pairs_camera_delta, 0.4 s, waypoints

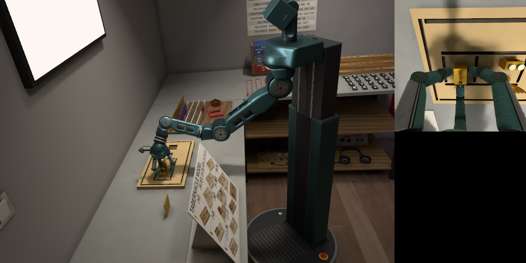R -169 193 1637, 10 87 47, 60 -43 67, 38, tips 0 -27 152, 23 14 153, -24 14 153. Base. Camera 992, -11 -87 -48

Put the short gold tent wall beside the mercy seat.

position x=-2 y=-17 z=-15 rotation rx=+0.2 ry=-0.1 rz=+0.1 grip=-11 thumb thumb_x=+0 thumb_y=+5 thumb_z=+0 index index_x=-5 index_y=-3 index_z=+0 middle middle_x=+5 middle_y=-3 middle_z=+0 | base forward=+0 left=+0 turn_left=+0.1
